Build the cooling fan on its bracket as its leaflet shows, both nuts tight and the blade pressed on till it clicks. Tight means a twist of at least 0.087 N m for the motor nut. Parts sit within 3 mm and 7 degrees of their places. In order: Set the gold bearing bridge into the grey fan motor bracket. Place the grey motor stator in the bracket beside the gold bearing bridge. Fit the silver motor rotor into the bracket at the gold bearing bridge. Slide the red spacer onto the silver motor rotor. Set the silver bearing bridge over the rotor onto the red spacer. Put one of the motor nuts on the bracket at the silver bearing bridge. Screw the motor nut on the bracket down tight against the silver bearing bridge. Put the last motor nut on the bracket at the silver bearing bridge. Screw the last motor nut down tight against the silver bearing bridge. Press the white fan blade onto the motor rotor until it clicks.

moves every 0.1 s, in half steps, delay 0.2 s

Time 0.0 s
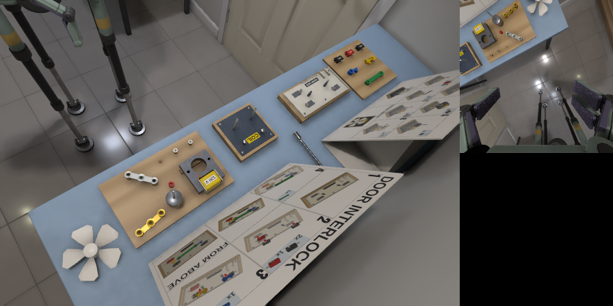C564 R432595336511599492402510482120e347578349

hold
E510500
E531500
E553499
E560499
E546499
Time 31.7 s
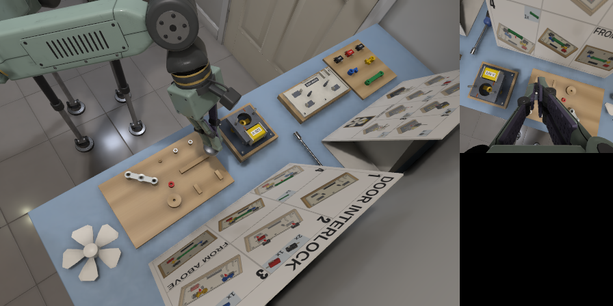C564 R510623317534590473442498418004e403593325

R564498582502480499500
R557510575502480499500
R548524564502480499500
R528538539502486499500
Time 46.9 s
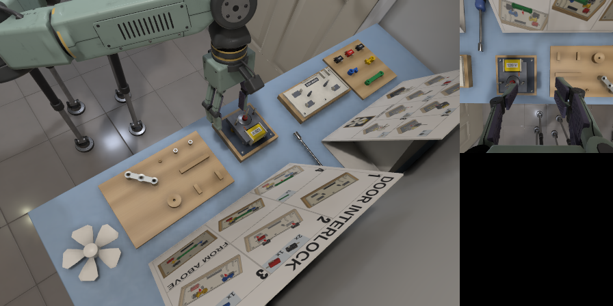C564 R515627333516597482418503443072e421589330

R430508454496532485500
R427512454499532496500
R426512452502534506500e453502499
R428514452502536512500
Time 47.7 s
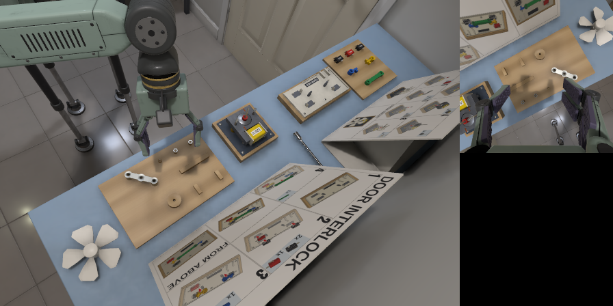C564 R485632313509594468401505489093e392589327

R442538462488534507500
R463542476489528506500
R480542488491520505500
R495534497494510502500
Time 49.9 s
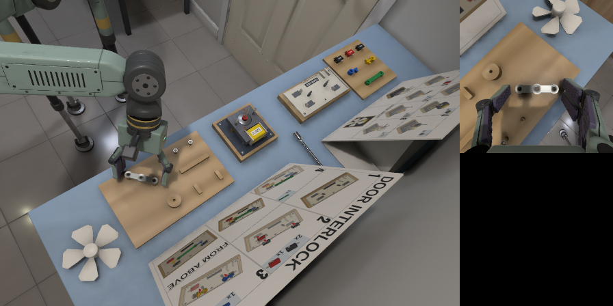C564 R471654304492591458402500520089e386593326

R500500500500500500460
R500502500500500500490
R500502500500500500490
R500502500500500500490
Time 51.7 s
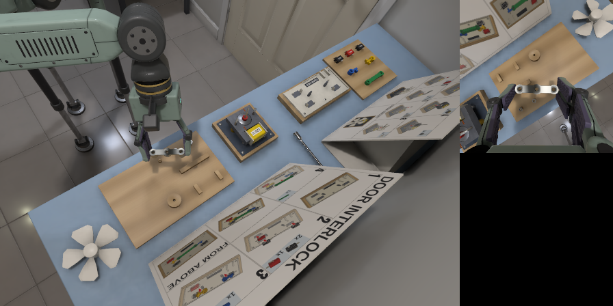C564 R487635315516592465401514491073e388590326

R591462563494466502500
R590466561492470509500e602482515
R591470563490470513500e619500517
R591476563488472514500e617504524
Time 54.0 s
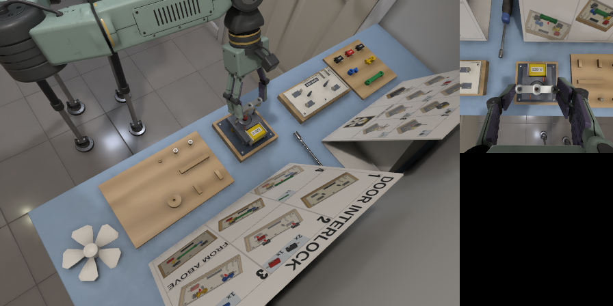C564 R530632345526591467420500440073e431590334

R500506500
hold
hold
R500508500
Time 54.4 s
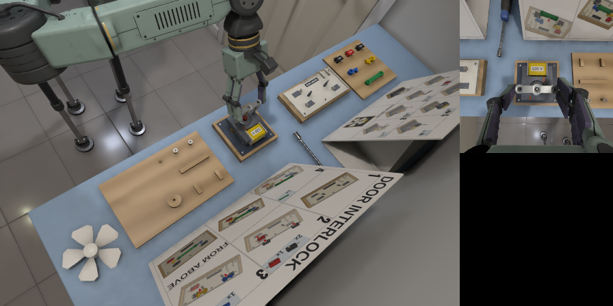C564 R530634345526591466420500440073e431591333

R500516500
R500518500
R500516500
R500522500
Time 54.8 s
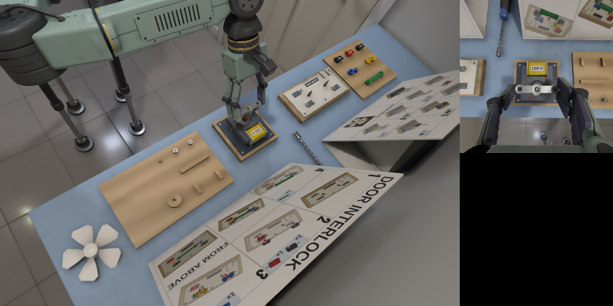C564 R530636345525591466420500439073e431592333

R500530500
R500528500
R500518500
hold
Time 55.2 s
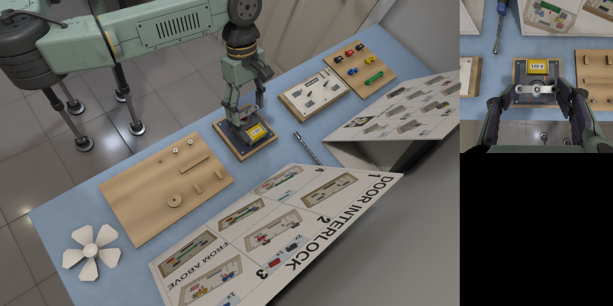C564 R530641345526591466420500440073e431594332

hold
hold
R500502500500500500512
hold
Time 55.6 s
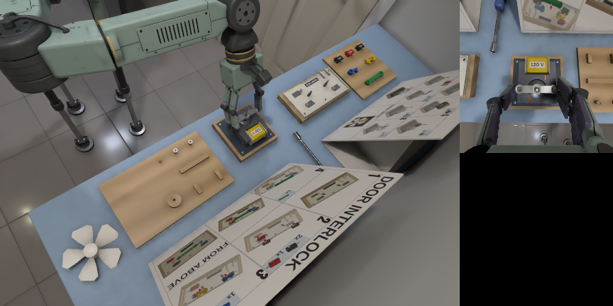C564 R530643345526591466420500440073e431595332

hold
hold
hold
hold
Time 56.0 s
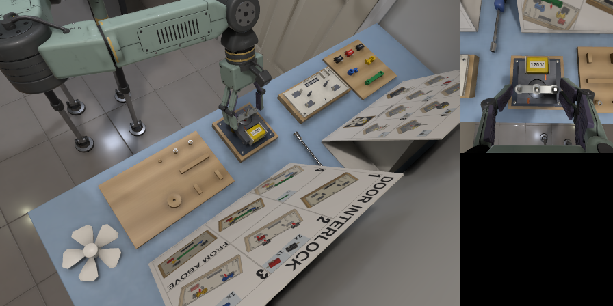C564 R530643345526591466420500440086e431595332

R500484500
R500468500500500500460
R498448501503500503460
R492440499507500505460
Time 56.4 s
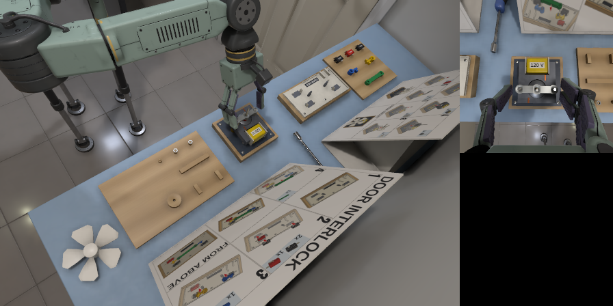C564 R530641345526591467420500440086e431595332

R472440494512500506460
R446452484513500507460
R427476469515500509460
R418500458516500510465e431520471
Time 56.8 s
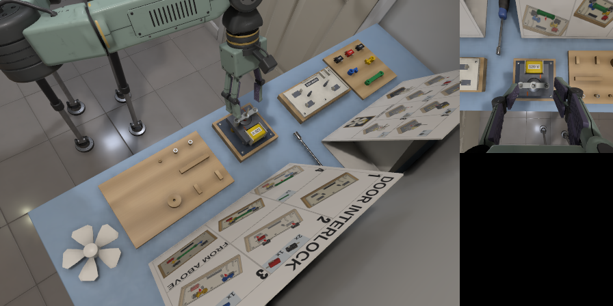C564 R526630344523593472420501439059e430590333

R414518451516500510500
R416526450514500512500
R417530448514500514500
R418534445515500516500
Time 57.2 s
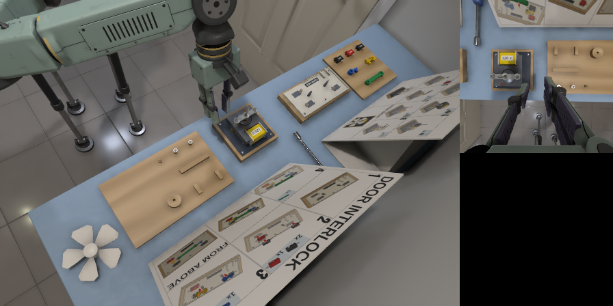C564 R509630336517597482420503440023e416593328

R424538450517500517500
R431544455518500516500e455506495
R456546474516500513500e475504497
R477544488510500510500e492510496
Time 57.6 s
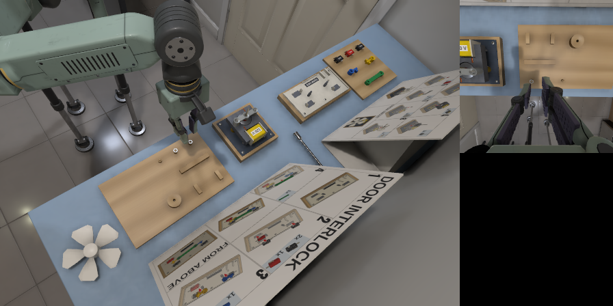C564 R493637325506600493420501440020e403598324

R495536497505500506500
R499522498
R500508500
hold
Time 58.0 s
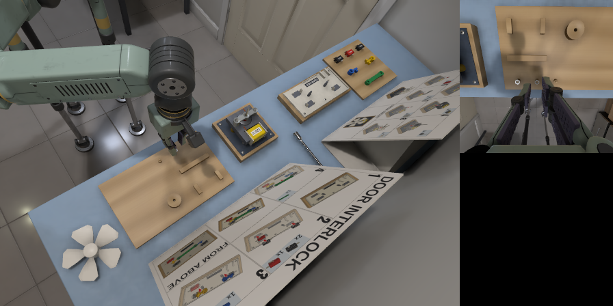C564 R489645322500600500420500440020e399600323

hold
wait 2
R500514500500500500497
R500528500
R500534500
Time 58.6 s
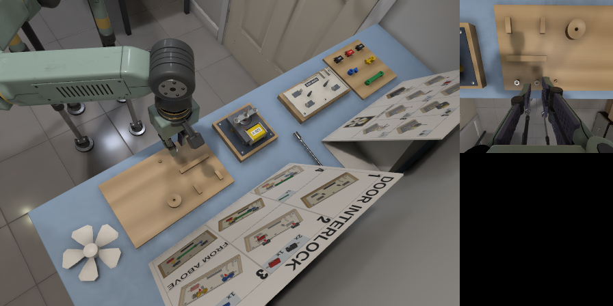C564 R488646322500600500420500440020e399600323

R500526500
R500518503
R498512501
R500508500
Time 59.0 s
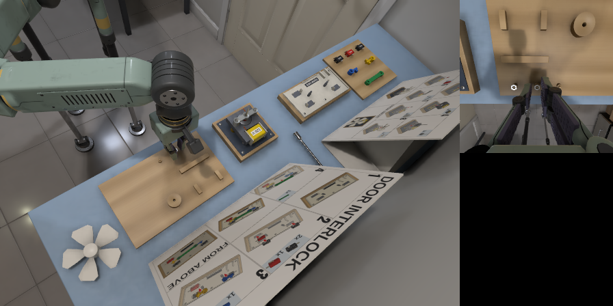C564 R488652322500600500420500440017e399603323

hold
hold
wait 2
R500500500500500500483
hold
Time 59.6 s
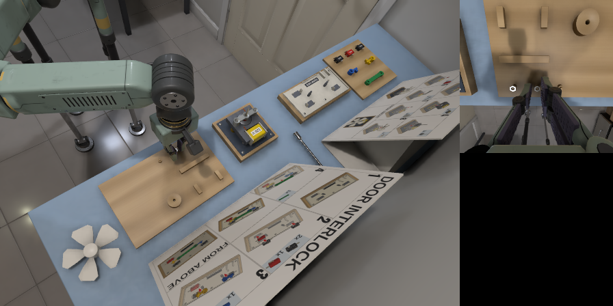C564 R488653322500600500420500440017e399604322

hold
hold
hold
hold
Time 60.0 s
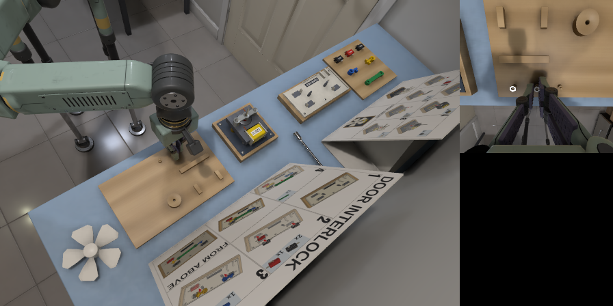C564 R488653322500600500420500440008e399604322

hold
hold
hold
hold
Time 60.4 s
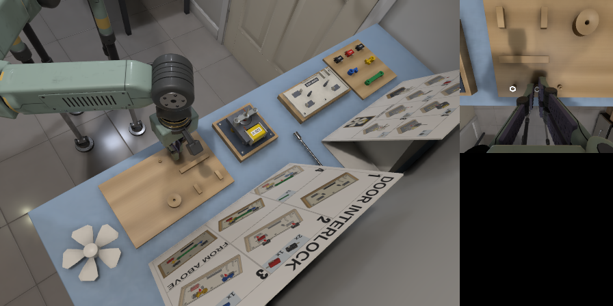C564 R488653322500600500420500440006e399604322

R500486500
R504470502500498500500
R519450511496486495500
R538436521492474493500
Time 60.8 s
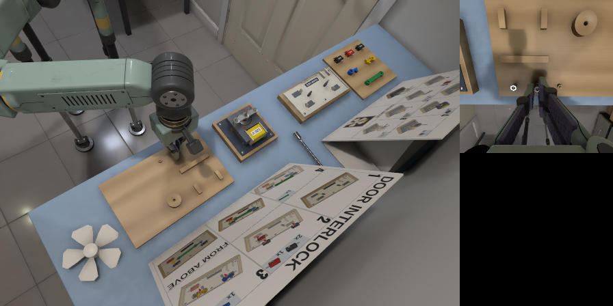C564 R488651322500600500420500440006e399603323

R562434532491466492500
R578444540491464492500
R585456545490466490500
R587458548492466491500
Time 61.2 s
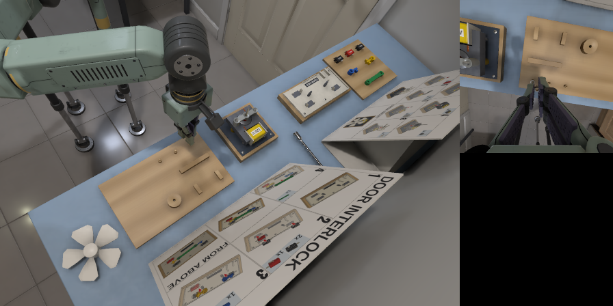C564 R498639327505600496433500425006e405597324

R587462548497466497500
R587468548501466504500
R593472551503464507500
R588480550503466510500
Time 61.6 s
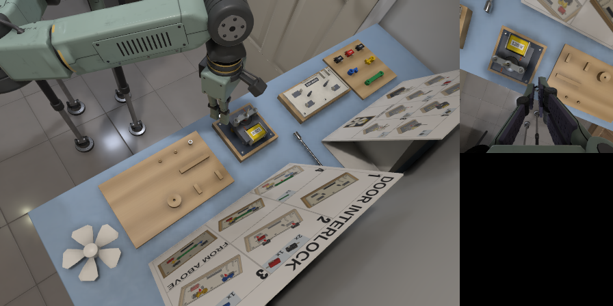C564 R516630337510599494454499411006e421593329

R578498543503466510500
R564518536503468510500
R539534520503476507500
R515540509501486504500
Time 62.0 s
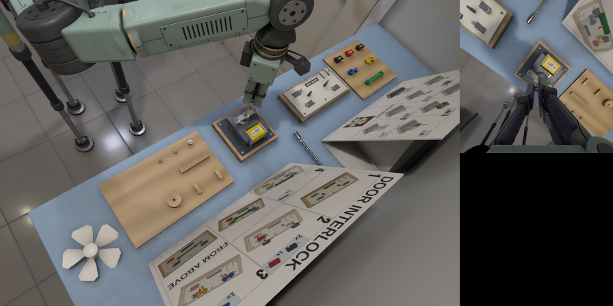C564 R533628347503600499478499403006e443591340

R500532500
R499522498
hold
hold
